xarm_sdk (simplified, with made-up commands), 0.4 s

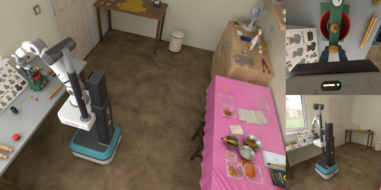R 607 -78 192, 0 0 -100, -99 -16 0, 27. Base. Camera -667 831 1441, 12 -63 -77, -96 -27 7
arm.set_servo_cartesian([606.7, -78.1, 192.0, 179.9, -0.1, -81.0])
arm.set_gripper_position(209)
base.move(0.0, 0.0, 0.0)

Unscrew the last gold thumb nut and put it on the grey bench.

arm.set_servo_cartesian([606.9, -78.1, 194.8, 179.8, 0.0, -33.4])
arm.set_gripper_position(0)
base.move(0.1, 0.0, 0.0)
